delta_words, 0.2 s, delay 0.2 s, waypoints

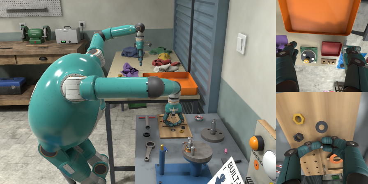R 180 712 1203, 1 100 1, -100 1 7, 1, tips 0 -11 130, 12 6 130, -12 8 131. L 8 473 1719, 1 100 0, 1 0 -100, 126, tips 0 75 145, 12 -74 147, -12 -74 147. Base. Camera 726, -1 38 92, 100 2 0

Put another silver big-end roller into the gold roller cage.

R up 36 near 29 cw 1 close 1t500501500i500499500m500499500 L right 0 tipaway 0 B500500500
